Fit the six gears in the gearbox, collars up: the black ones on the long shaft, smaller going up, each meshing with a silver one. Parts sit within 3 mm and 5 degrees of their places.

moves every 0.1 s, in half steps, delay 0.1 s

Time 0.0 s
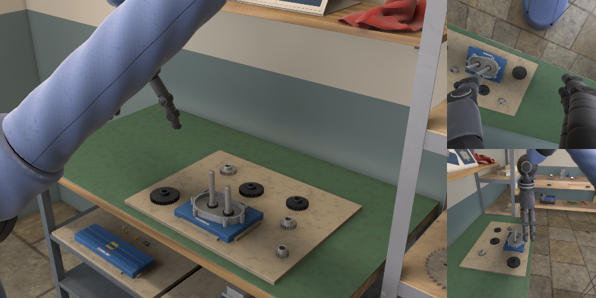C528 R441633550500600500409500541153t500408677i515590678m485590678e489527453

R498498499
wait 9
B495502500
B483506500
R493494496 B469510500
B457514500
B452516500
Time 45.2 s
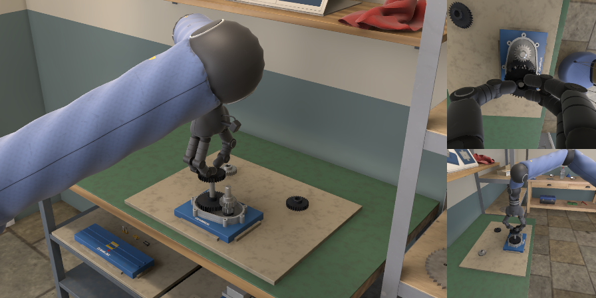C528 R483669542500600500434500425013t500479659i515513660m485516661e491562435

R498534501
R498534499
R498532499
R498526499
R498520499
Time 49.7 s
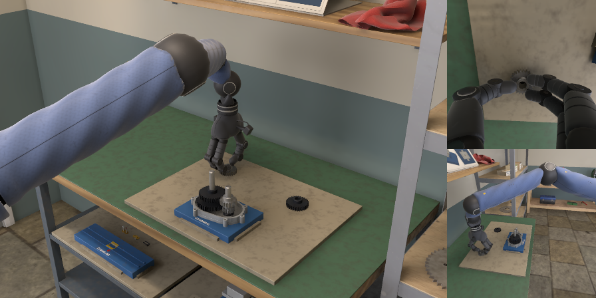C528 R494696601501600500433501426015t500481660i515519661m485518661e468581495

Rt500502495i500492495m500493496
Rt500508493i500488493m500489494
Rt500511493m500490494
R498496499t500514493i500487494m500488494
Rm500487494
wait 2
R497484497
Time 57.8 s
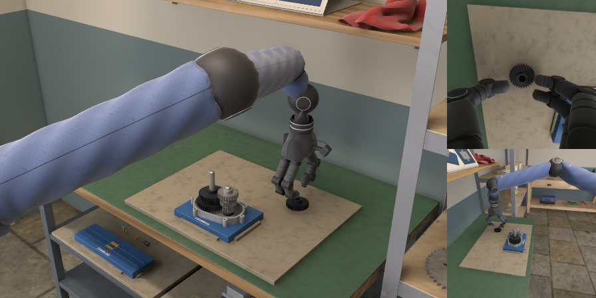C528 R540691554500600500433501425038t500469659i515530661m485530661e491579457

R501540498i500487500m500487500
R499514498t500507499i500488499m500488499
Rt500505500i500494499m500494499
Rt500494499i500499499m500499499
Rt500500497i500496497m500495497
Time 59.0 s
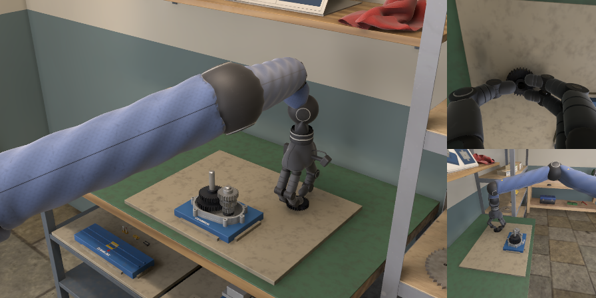C528 R541696553500600500433501426014t500478658i515514660m485515661e492583457

R498496499
R496486499
R491472498
R472456495500498500500
R449448489
R429440484
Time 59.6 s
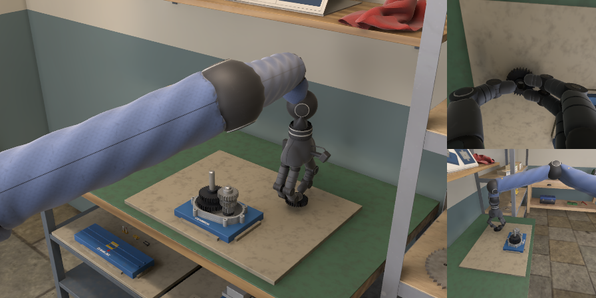C528 R537691553500600500434501425014t500478659i515514660m485515661e492579453

R419434483t500513492i500490494m500489493
R414432482
R410434483m500489494e496468476
R410434483i500491494e494466479
R410434483m500490494e494470479
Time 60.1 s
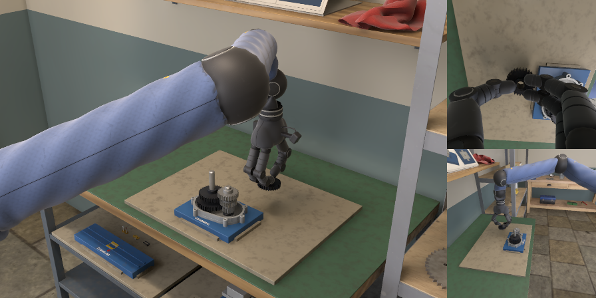C528 R516675549501600501434501425014t500478659i515514660m485515661e493569441

R415438484e488460487
R419444485e481452493
R428454487e484464496
R434468485e493484496
R434480485e499494496
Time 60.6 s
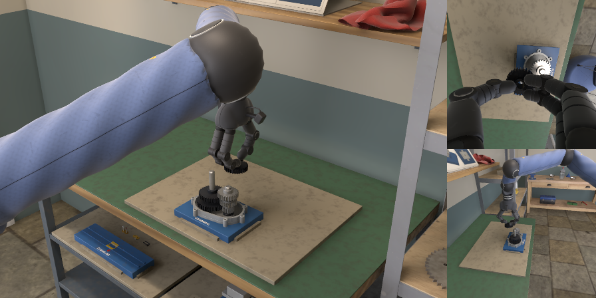C528 R495662545501600501434501425014t500478659i515514660m485515661e490560436

R436488486e499496498
R449496489
R467500493
R484500496
R494498500
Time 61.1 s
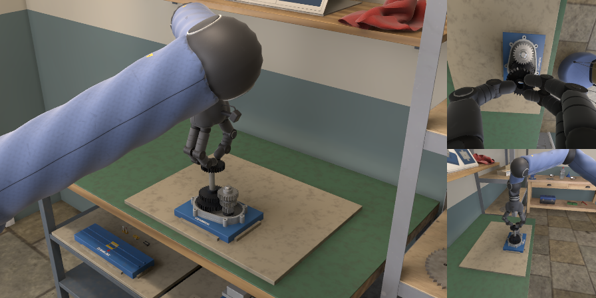C528 R483661542500600500434501425014t500478659i515514660m485515661e490559434

hold
R498494499498500501500
hold
hold
hold
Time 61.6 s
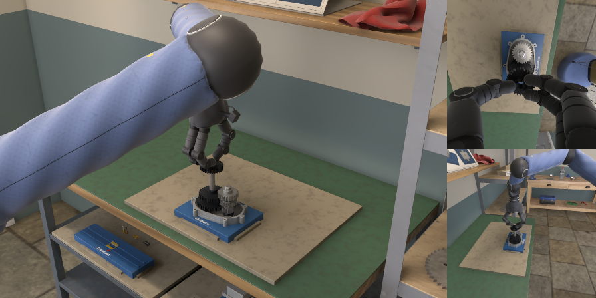C528 R483661542500600499434499425014t500478659i515514660m485515661e489559435

R496496499
R496500499502500499500
R496504499
R498506499
R498506499
R498506499
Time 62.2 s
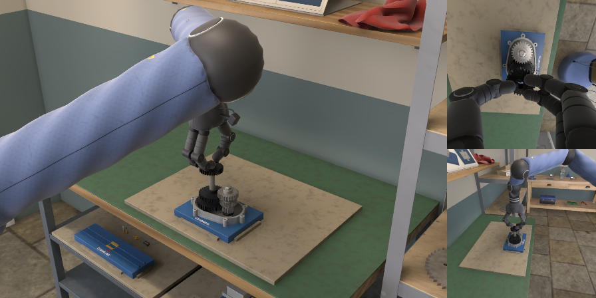C528 R483663542500600500434500425014t500478659i515514660m485515661e490560435

R498504499
R496502499i500490494m500489493
hold
hold
hold
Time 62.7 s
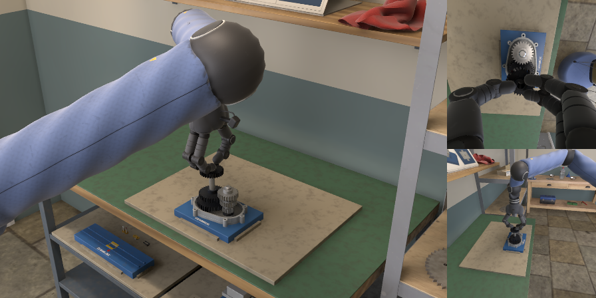C528 R483664542500600500434500425014t500478659i515514660m485515661e490561435

R498500499
R498510499
R498522499
R498528499
R498530499
R496528499
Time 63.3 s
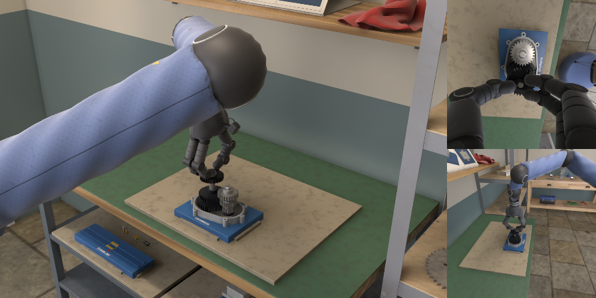C528 R483671542500600500434500425014t500478659i515514660m485515661e492564435

R496524499
R498518499
R498510499
hold
hold
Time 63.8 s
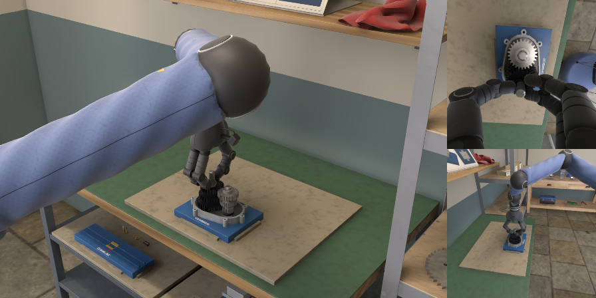C528 R483676542500600500434500425014t500478659i515514660m485515661e493566436

Rt500514492i500489494m500488493
R498498499t500511494i500491495m500490495
R496496499t500504498i500497498m500497498
R496494499t500499500i500501500m500501500
R498492499t500498500i500502500m500502500
R498490499t500496500i500504500m500504500
R498492499t500493500i500509500m500509500
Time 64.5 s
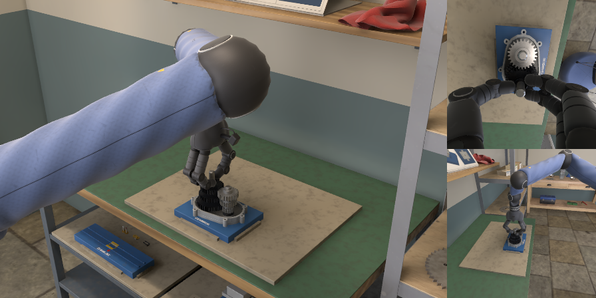C528 R483675542500600500434500425018t500476659i515516660m485517661e493566436

R498490499t500487501i500516500m500516499
R498480499t500486507i500522509m500522508
R496464499t500482516i500522516m500521516
R496442499t500489514i500515514m500514514
R496422499t500495507e484462496
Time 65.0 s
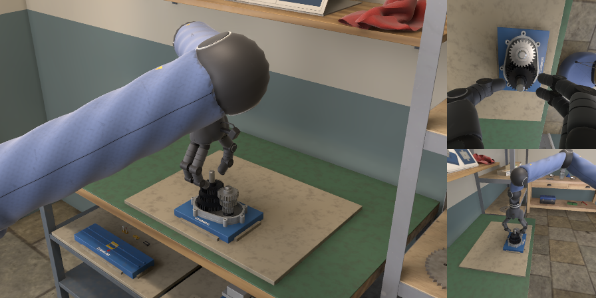C528 R483668542500600500434500425068t500454673i515545675m485545675e492564435

R496408501e468434498
R496404501e466432499
R496410499e469442500
R496422499t500499500e465442501
R498442499e471454502
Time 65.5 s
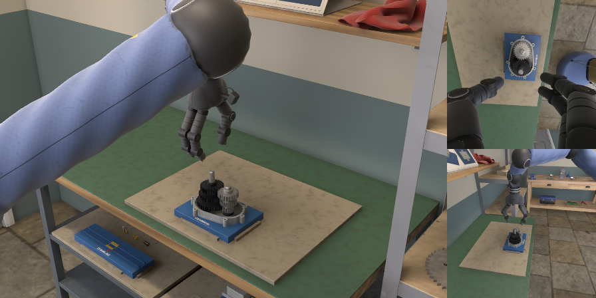C528 R483646542500600500434500425070t500454675i515546677m485546677e483547433

R498458501
R498480499
hold
hold
hold
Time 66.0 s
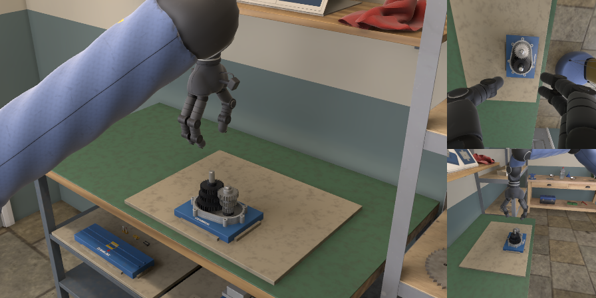C528 R483641542500600500434500425070t500453675i515546677m485546677e481543433

hold
hold
hold
R498496499
hold
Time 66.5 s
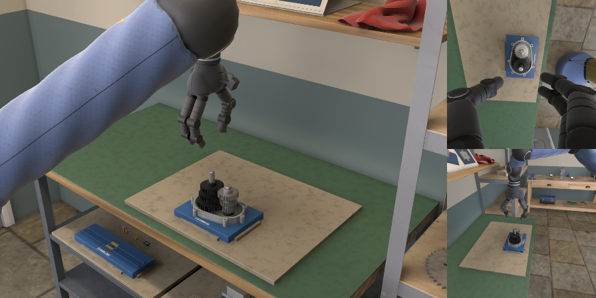C528 R483641542500600500434500425070t500453675i515546677m485546677e481543433

hold
hold
hold
hold
hold
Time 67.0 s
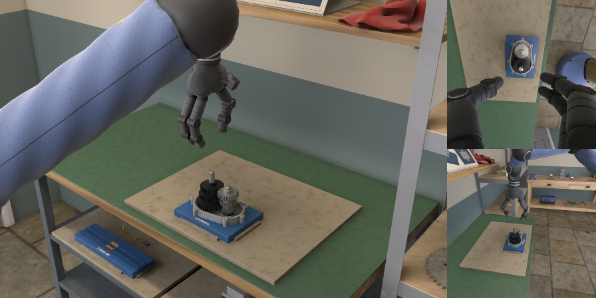C528 R483641542500600500434500425070t500453675i515546677m485546677e481543433

done
